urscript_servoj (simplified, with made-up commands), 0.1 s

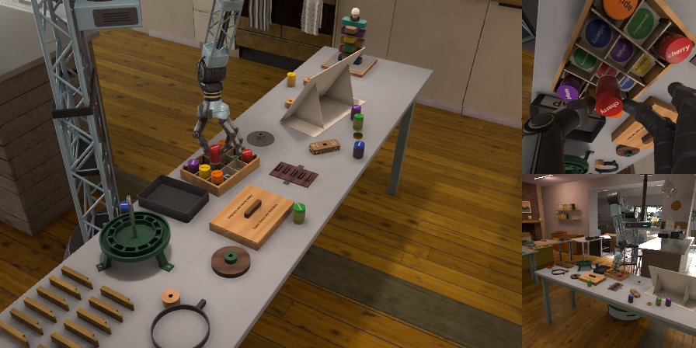R joints 39 71 8 128 40 -34 -55, 377 -264 127, -3 -26 -96, 95 -31 5, 36, tips 0 -31 175, 30 95 177, 0 28 178, -30 94 176. Torso joints 861. Base. Camera 184 -1881 1194, 18 79 -59, 98 -21 1
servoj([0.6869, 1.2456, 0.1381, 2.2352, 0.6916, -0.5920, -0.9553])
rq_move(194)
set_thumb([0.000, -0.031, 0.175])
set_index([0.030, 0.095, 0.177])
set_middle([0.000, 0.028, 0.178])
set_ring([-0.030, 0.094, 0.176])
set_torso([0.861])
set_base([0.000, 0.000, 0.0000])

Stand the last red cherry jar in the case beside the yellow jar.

servoj([0.6902, 1.2529, 0.1384, 2.2301, 0.6861, -0.5925, -0.9541])
rq_move(219)
set_thumb([0.000, -0.024, 0.174])
set_middle([0.000, 0.018, 0.175])
set_base([0.000, 0.000, 0.0001])
